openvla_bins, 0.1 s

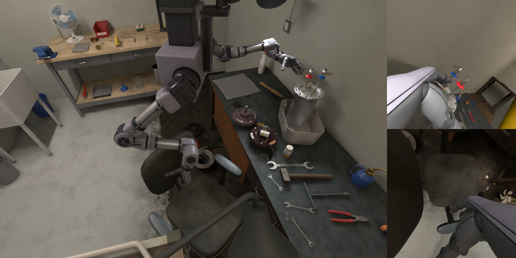R -106 276 1042, -80 49 34, 60 63 49, 64, tips 15 -7 124, 25 100 126, 5 44 74, -11 40 66, -27 38 59. L 626 -376 1221, -10 87 -48, -99 -5 12, 96, tips 16 12 123, 26 -106 124, 5 -106 125, -16 -107 122, -40 -102 103. Base. Camera 1818, -6 -68 -73

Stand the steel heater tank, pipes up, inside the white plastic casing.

done
